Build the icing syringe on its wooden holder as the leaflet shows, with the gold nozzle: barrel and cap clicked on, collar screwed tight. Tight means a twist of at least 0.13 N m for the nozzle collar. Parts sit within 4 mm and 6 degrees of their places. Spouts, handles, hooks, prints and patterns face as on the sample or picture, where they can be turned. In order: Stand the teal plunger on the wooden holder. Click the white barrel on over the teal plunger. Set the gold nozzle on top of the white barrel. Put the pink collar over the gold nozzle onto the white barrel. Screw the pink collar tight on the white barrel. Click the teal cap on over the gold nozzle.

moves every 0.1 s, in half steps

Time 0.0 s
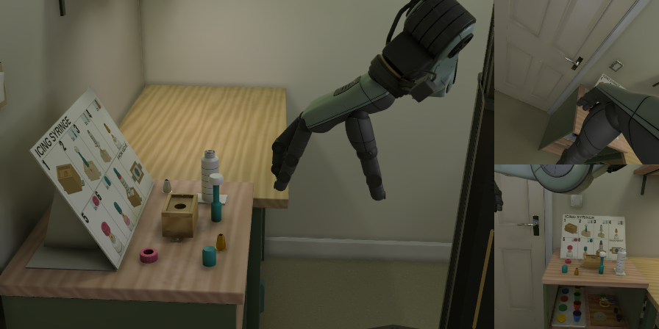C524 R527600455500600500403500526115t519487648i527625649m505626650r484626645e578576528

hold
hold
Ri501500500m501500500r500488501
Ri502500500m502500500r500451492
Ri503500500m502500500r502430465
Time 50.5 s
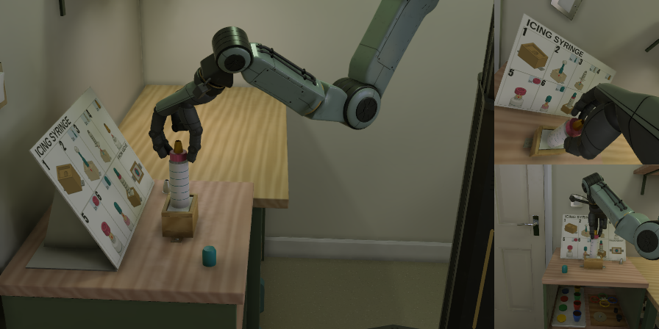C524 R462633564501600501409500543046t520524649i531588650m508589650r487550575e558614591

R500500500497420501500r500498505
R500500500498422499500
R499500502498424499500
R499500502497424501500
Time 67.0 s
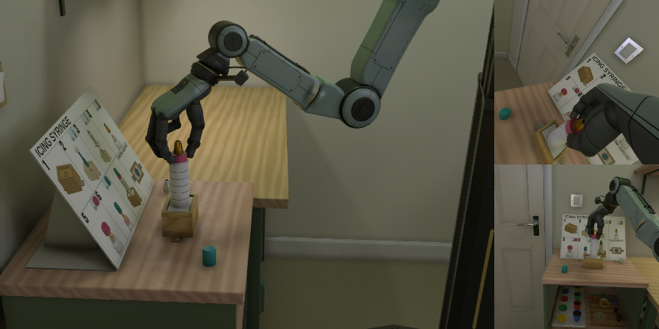C524 R462634564500600500408500461027t517532648i531578649m508579649r487550568e561617602

Rt505523494i498488497r500501499
R499502502500500500500
hold
R500502500500508500500
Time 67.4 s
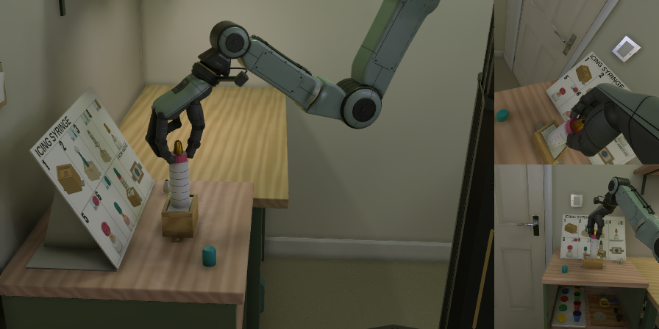C524 R462634564500600500407500463027t517532648i531577650m508579649r487551567e561618602

R500502500500522500500
R500502500500530500500t506524493
R501502498501532498500
R501502498501532498500
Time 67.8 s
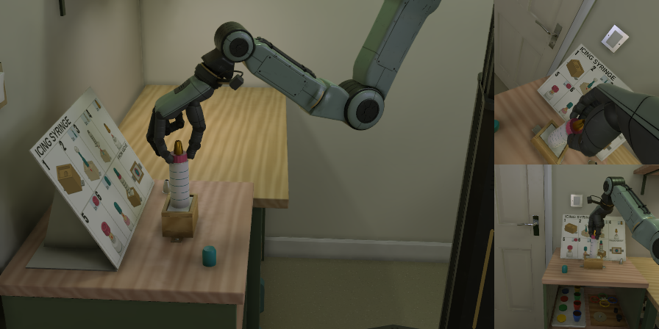C524 R462634563500600500401500485027t516532648i531577650m508579649r487551567e562618600

R501502498500532500500
R501502498502524501500t509524493
R500502500502512501500
hold
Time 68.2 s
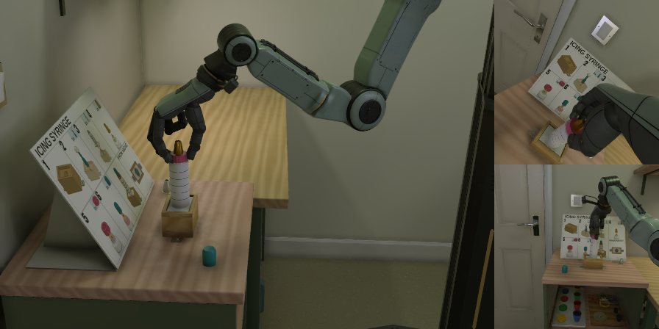C524 R462634563499600500400499498027t516532648i531577650m509579649r487551567e562618598

hold
R500502500501514498500
R499502497501528498500
R499502497500532500500t511524493
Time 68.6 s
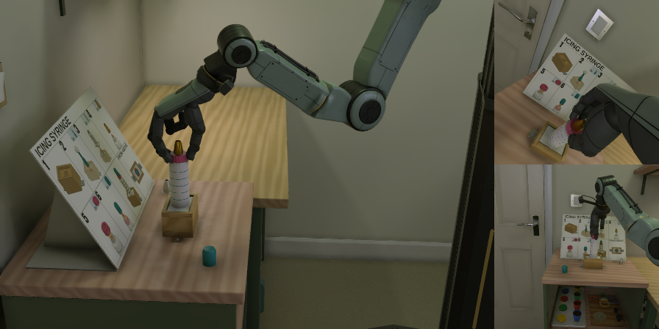C524 R462634563500600500401500511026t514532648i531576649m509580649r487551567e562617596

R500502500500530500500
R500502500500520500500t513524493m499487495
hold
Rt515524493m498486495
hold
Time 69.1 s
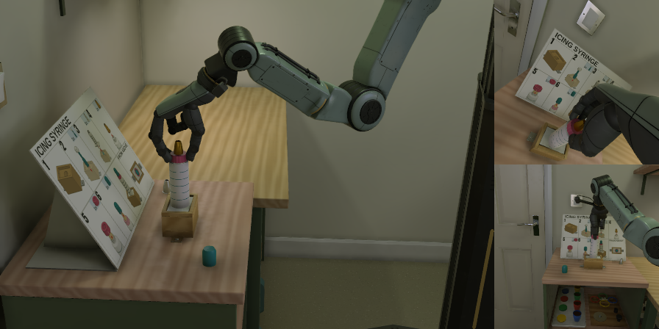C524 R462634563499600500402499521026t514532648i531575649m509580650r487551567e561617595

R499502502501504498500
R499502502501514498500t516525493
R499502502500524500500
R499502502500526500500
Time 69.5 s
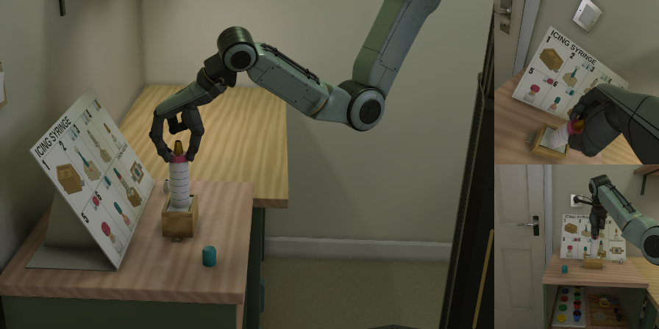C524 R462634563499600500404499529025t518533648i531574649m507580650r487551567e561616593

R499502502501526498500
R500502504499518497500t506522493
R502502505t499518494m500485495
hold
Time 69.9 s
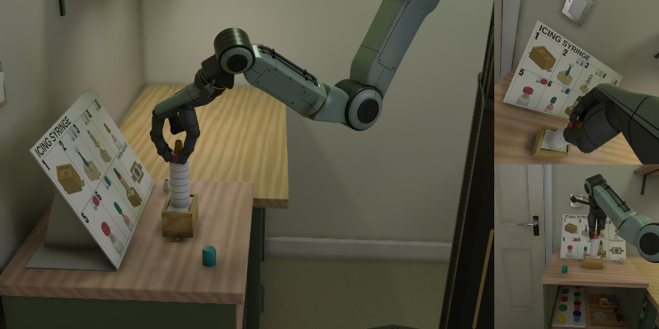C524 R462634562500600500408500540019t529538647i530572648m507580649r487551567e559615591

Rt496516495i499495498
R503502503t497512496i499496499m500488496
Rt499504499i500499500m500496499
R503500503t501500500i500501500m499500500
Rt501500500m500501500
Rt500499500i500501500
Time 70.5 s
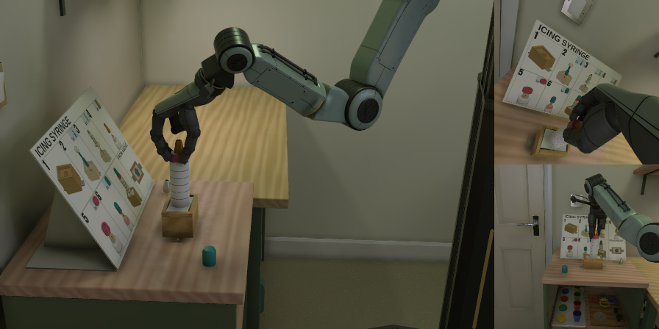C524 R462634563500600500408500540023t529536648i531574649m508582650r487551567e559615591

Rm500500499
Rt500497500i500503500m500502500
Rt497491500i500511500m500507500r500499503
R501500503500498500500t494488501i500516500m500509500r500497507
R501498503500484500500t493492501m501505500r500497508
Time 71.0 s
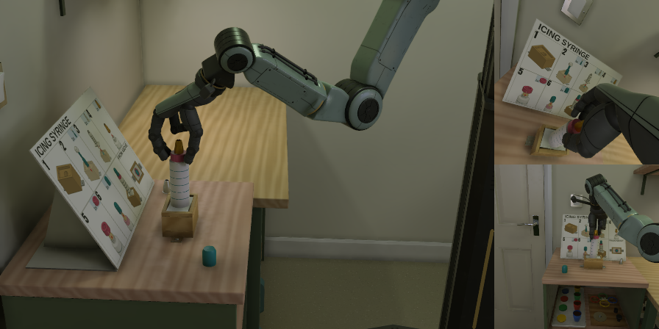C524 R462634563500600500408500540039t526528648i531584649m507589650r487550571e559615592

R502498505500468500500t494496501i500505501m501500500r500499507
R503500503500448500500i500500501r500500505
R501500503499432502500
R499500502499444502500t499500500i500499500r500500502
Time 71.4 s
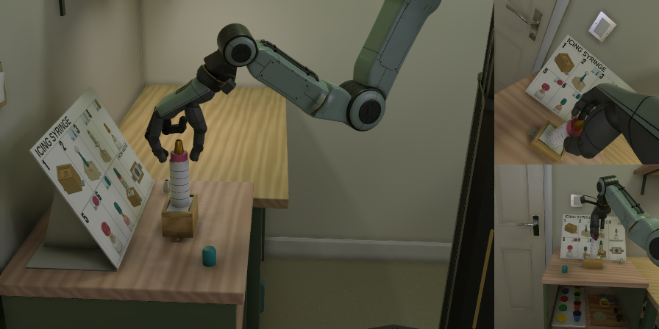C524 R462634564500600501400500498046t520524649i531589650m508589650r487548579e562617597

R500498500497474501500
hold
R500500500500500500500
hold
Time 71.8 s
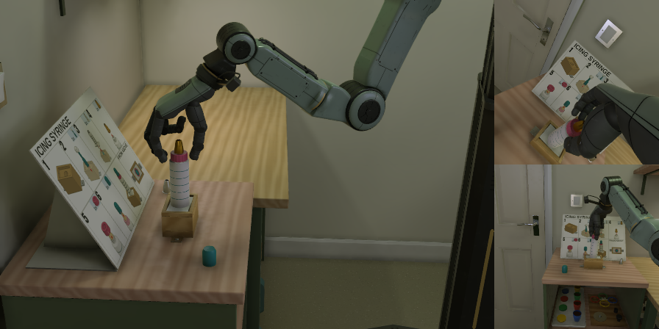C524 R462634564500600500400500492045t520524649i531589650m508589650r487548579e562618599

hold
hold
R500502504t500502500i500498500m500499500
R501502507t500505500i500495500m500496500
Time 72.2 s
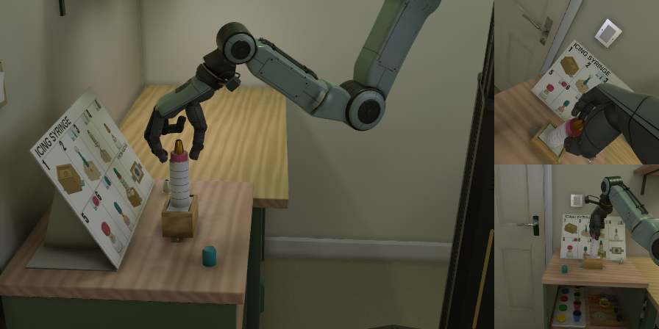C524 R462634564500600500400500492044t520525649i531587650m508588650r487548579e562618599

Rt500505500m500496500
Rt500505500i500495500m500495500
Rt500504500i500495500m500496500
R500500500500502500500t500504500i500495500m500496500
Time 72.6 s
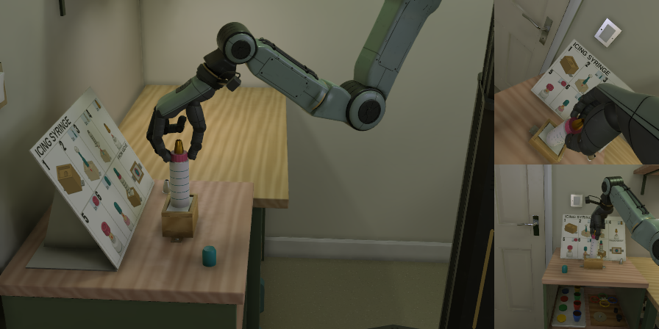C524 R462634565500600500400500492032t520530649i531581650m508582650r487548579e563618599

R498500499500514500500t500499500i500495500m500496500
R499500497500528500500i499500500m500496501
R500502496500534500500i500501500m500496501
R500502496500534500500m500498500
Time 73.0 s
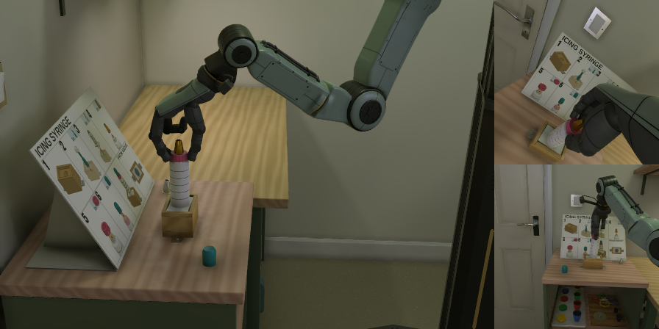C524 R462634564500600500401500513032t519528649i531580650m508579651r487548579e562617597

R500502496501534498500t501516496i499491498m499494497r500500499
R500500496501532498500t503531491i498484496m499486494r500500496
R500500496500520500500t505541485i497480494m499480491
Rt506536487i498484494m499481491r500500496
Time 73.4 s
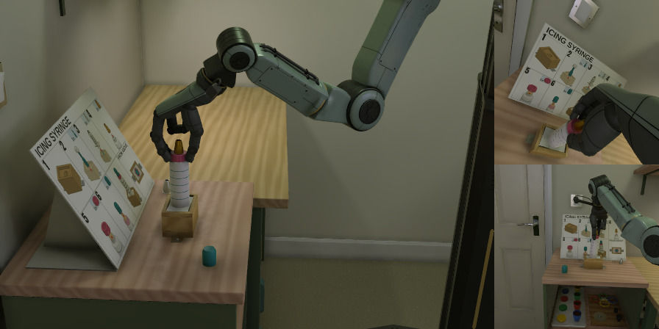C524 R462634563500600500405500531027t517532648i530576650m508580650r487548576e561616594

Rt507539485i498484494m499479490r500500497
Rm499478490r500500497
Rt506530490i498488496m499483493
Rt502510498i499496499m500494498r500500501
R500498500t500499500i500501500m500501500r500500502
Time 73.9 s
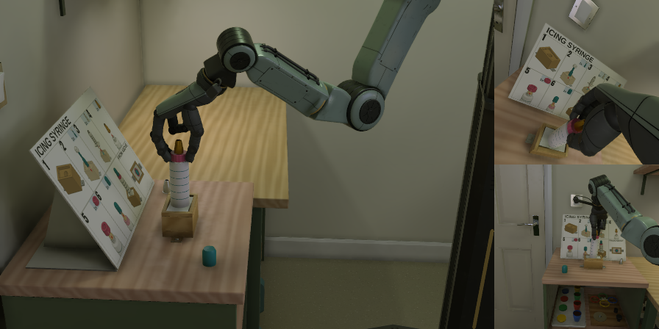C524 R462634563500600500405500531028t517531648i531576650m508580651r487548573e561616593

hold
Rt500499500i499500500m500501500
Ri499500500m500501500
Rt500498500i500503500m500503500
Rt501494500i500508500m500506500r500500502
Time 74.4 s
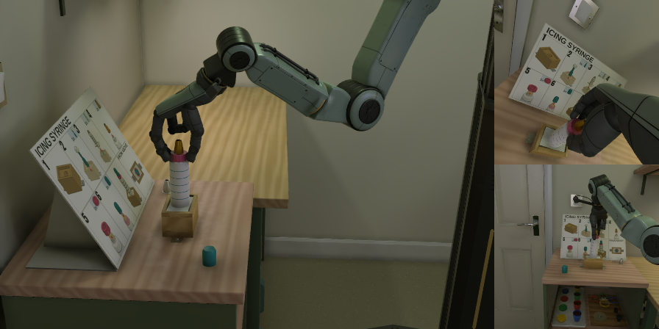C524 R462634563500600500405500531034t517528649i531580650m508584651r487549575e560616593

R500494500t502492500i500513500m500507499r500500503
R500476500500496500500t502495500i500509500r500500504
R500454500500492500500i500504500
R502432495500486500500t501500500r500500502
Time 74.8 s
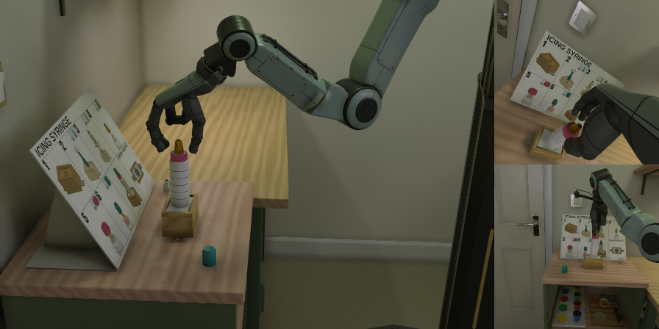C524 R462627563500600500404500527048t519522649i531590650m508590650r487548579e559615593

R507422485500480500500
R522456457500476500500
R534504430501476498500
R540542422501476498500
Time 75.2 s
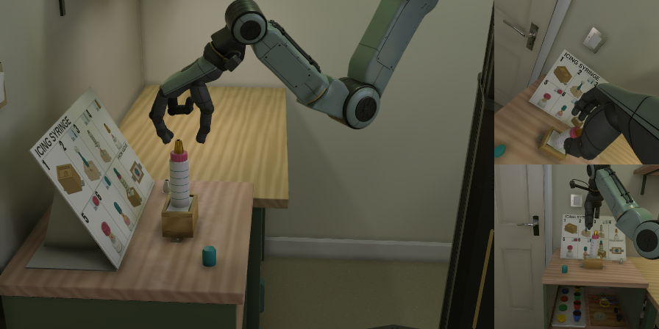C524 R467621552500600500400500509048t519522649i531590650m508590650r487548579e557613589

R539560425500474500500
R535572433500474500500
R530578439498476499500
R528582444498476499500
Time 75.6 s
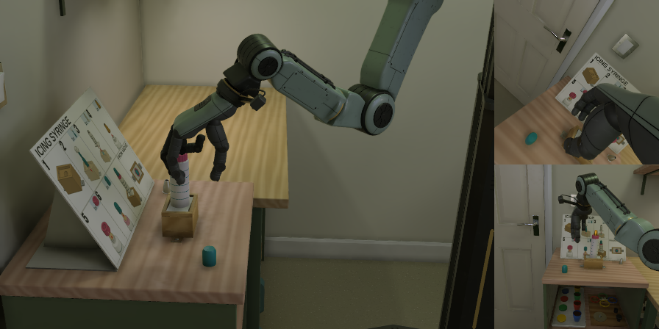C524 R475637537501600501401501490048t519522649i531590650m508590650r487548579e566617589

R526586448497476501500
R523590455497476501500
R520588465498476499500
R514574480498482499500
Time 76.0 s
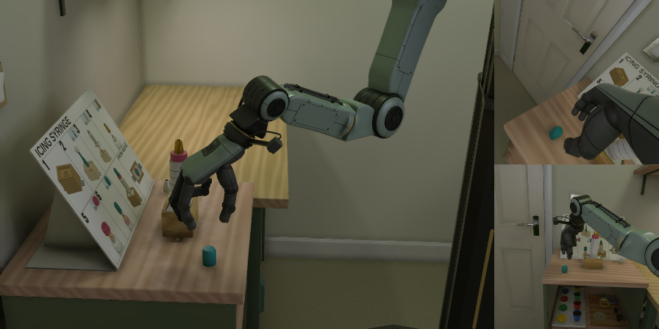C524 R480656528501600501404501472048t519522649i531590650m508590650r487548579e572620592

R505556489497488501500
R501532498499492502500
hold
hold
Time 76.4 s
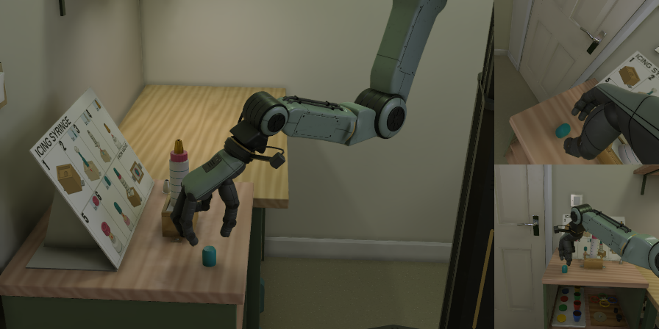C524 R480661527500600501406500467048t519522649i531590650m508590650r487548579e574621593

hold
R500514496t500502500i500499500m500498500
R502528492t500505500i500495500m500495500
R502536492
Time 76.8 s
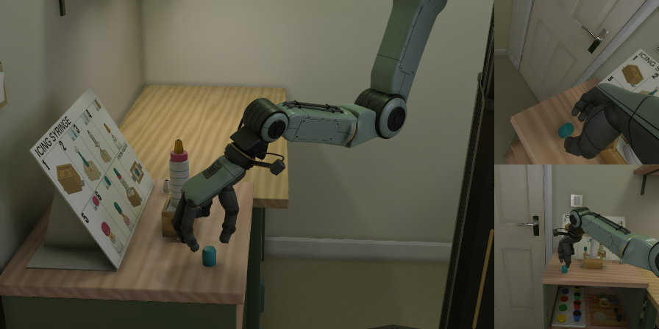C524 R480665526500600501405500467042t519525649i531587650m508587650r487548579e574621593

R502538495t500504500i500495500m500495500
R501534498t500504500i500495500m500495500
R500524500i500495500m500495500
R500512500t500504500i500495500m500495500
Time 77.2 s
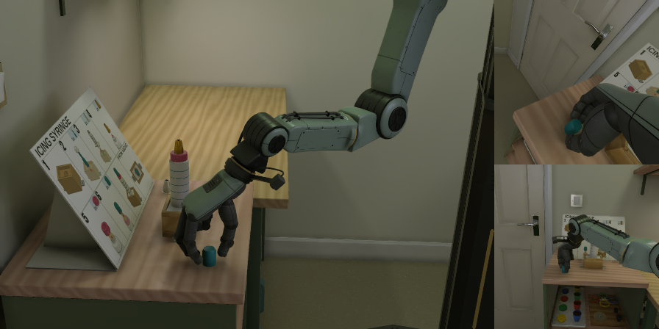C524 R480672526500600500405500467032t519530649i531581650m508580650r487548579e574621593

Rt500504500i500495500m500495500
Rt500504500i500495500m500495500
Rt500504500i500495500m500495500
Rt500504500i500495500m500495500
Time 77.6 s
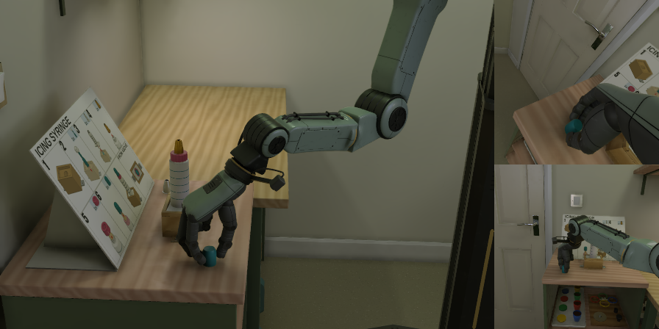C524 R480672526500600500405500467022t520533649i531575650m508575650r487548579e574621593

Rt500499500i500498500m501500500
Rt501515496i499494498m500494497r500500499
Rt503530490i498488495m499488494r500500496
Rt505540483i497482493m498482491
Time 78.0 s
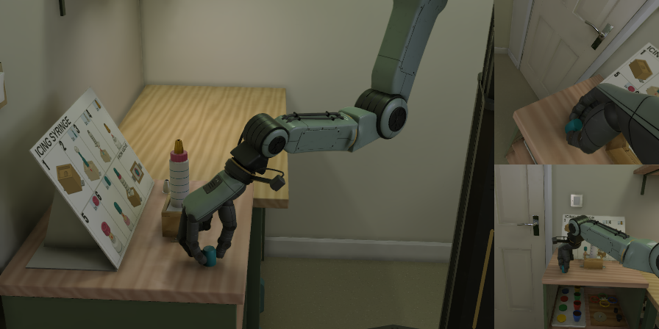C524 R480672526500600500405500467018t520537648i531574650m508574649r487549577e574621593

Rt504537485r500500496
R500496500t504536485i496480493m500482492r500500497
R500476500i496479492r500500497
R499452502t503536485r500501497
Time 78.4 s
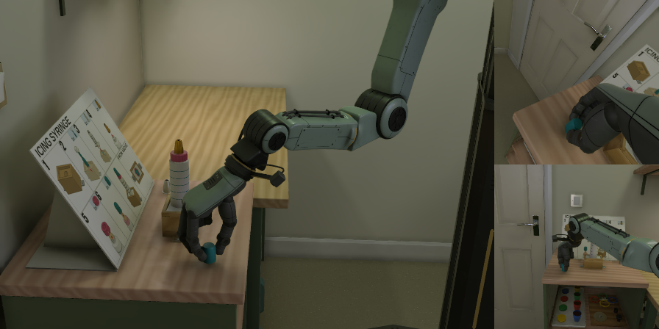C524 R480668526500600500405500467017t520537648i531574650m508573649r487549573e574621593

R496426509
R493410516r500501497
R488404525
R484406535i496480492r500501497
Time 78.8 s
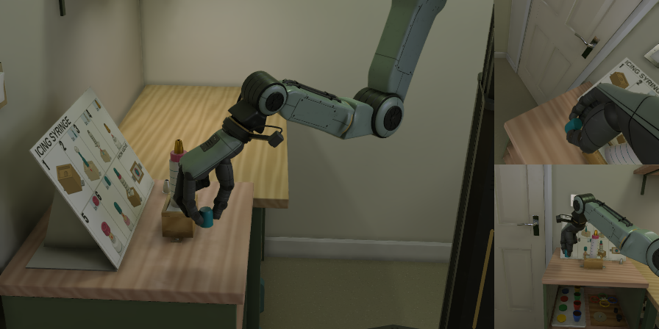C524 R479652529500600500405500468017t520537648i532574650m509573649r487550570e572620593

R481410542
R476412548
R472416556501498498500r500501499
R472420562
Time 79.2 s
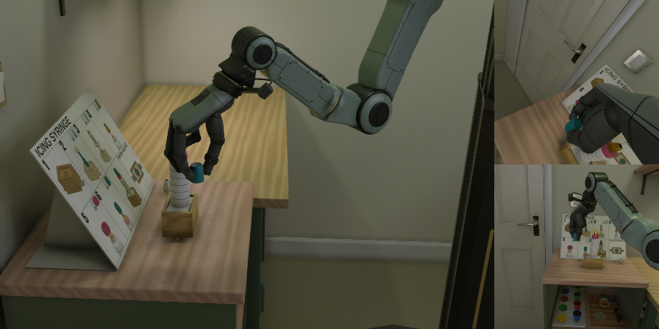C524 R474632540500600500406500467017t520537648i532574650m509573649r487551568e565618593

R469428567
R467436573
R465448576
R465462576
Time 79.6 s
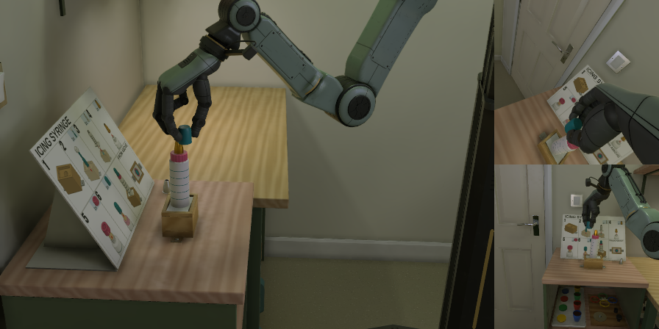C524 R466617557500600500406500466017t520537648i532574650m509573649r487551567e556614596

R473490560
R483514538500500500500
R493516516
R498506504
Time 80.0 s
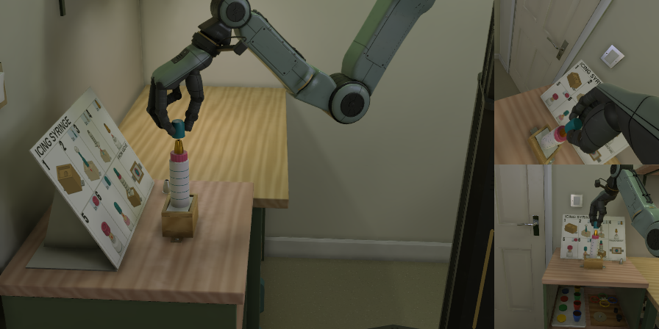C524 R462618565500600500406500466017t520537648i532574650m509573649r487551567e554614600

hold
hold
R499510502
R499520502
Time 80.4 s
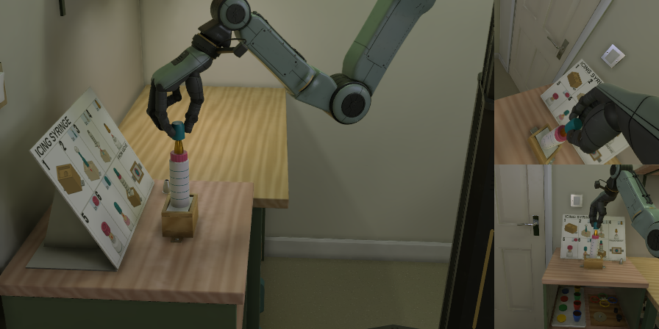C524 R462620565500600500406500467017t520537648i532574650m509573649r487551567e554614600

R498524499
R500526500
R500532500
R500532500
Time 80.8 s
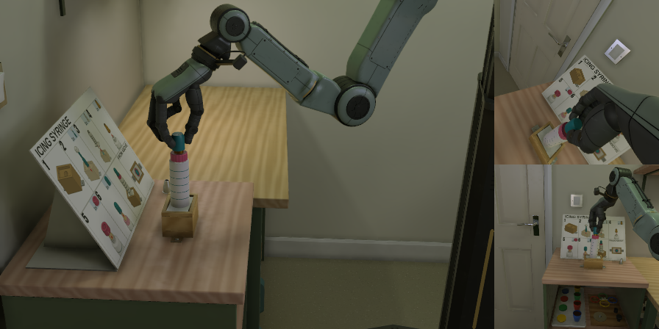C524 R462626565500600500406500467017t520537648i532574650m509573649r487551567e557616601

R501530498
R501530498
R502540496
R501550498
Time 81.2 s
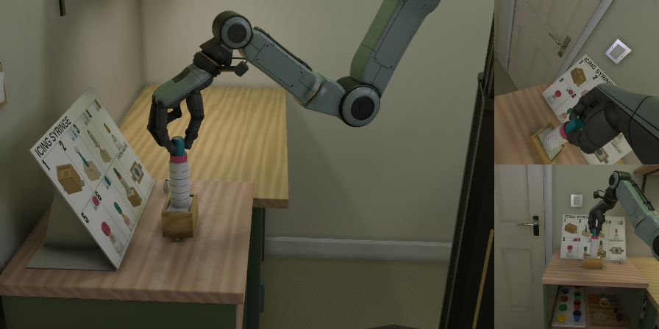C524 R462628564498600499406498467017t519536648i531573649m509572648r487551567e559616601

R500548500
hold
hold
R502528501
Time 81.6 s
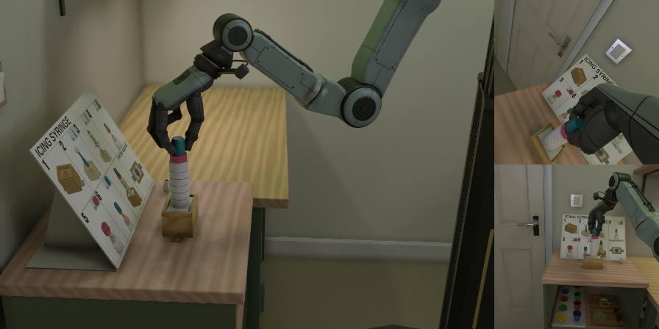C524 R462629564498600499406497467017t518536648i531572649m509572648r487551567e560617601

R502516501
R500504500
R502496501
R502494501
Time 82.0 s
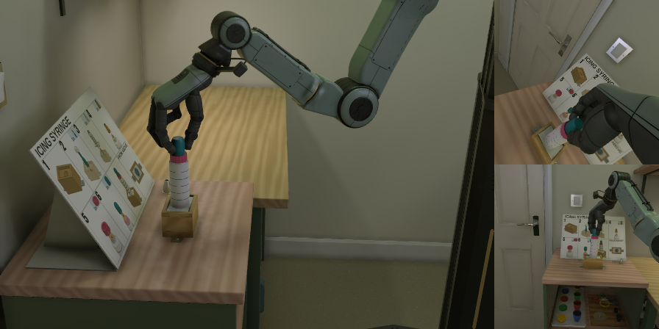C524 R462629564500600500406500467017t518536648i532573649m509572649r487551567e559617601

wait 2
R502498501t503520494i498491497m499491496
R502502501t500499500i500499500m500499500
Ri500501500m500501500
hold
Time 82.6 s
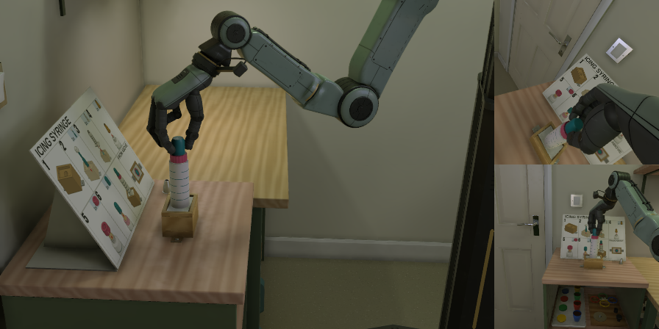C524 R462628564500600500406500467020t518534649i532574650m508573649r487551567e559617601

Rt500500499i500501500m500501500
R500502500t500499500m500501500
R500500500t500495500i500504500m500505500r500500501
R500494500t501493500i499510500m500511500r500498506
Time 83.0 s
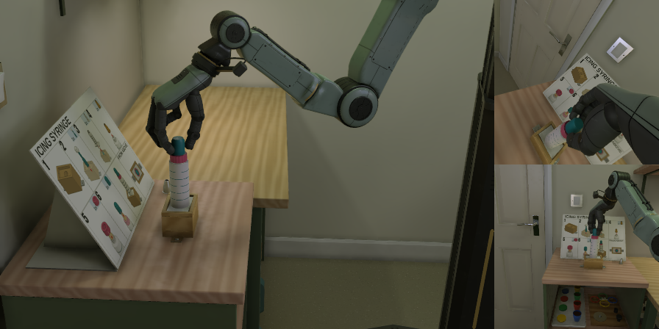C524 R462629564500600500406500467027t518531648i532578650m508577649r487551568e559616601

R500472500t501492500i499514500m500514501r500497508
R503450503t501492500i499512500m500512501r500497508
R519438522i499506500r500499506
R535438540m500502500r500500504
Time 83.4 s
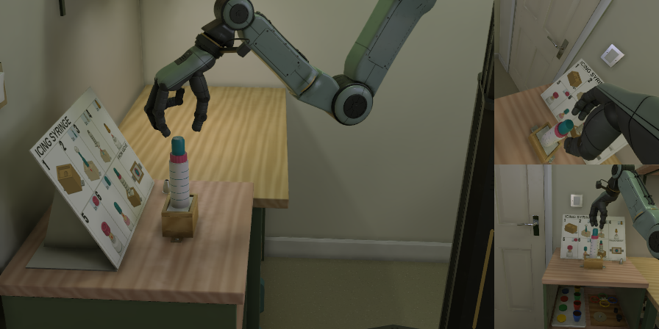C524 R464619566500600500406500467049t519523648i531591650m508591650r487548577e556615600

R539454544
R535470540
R520486523r500500501
hold
